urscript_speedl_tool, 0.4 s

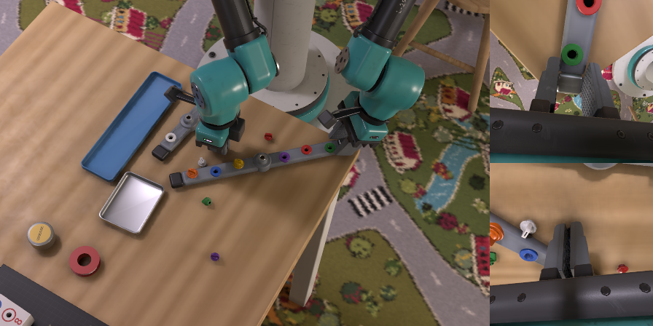R -23 1278 775, 0 100 -1, 36 1 93, 4. L 218 1279 785, -39 92 -10, -25 0 97, 27. Camera 1301, 2 87 50, 100 -2 0

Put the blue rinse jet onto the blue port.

speedl(in_tool([0.000, 0.000, -0.022, 0.00, 0.00, 0.00]), a=5) # right
rq_move(255) # right
speedl(in_tool([0.000, 0.000, 0.000, 0.00, 0.00, 0.00]), a=5) # left
rq_move(255) # left
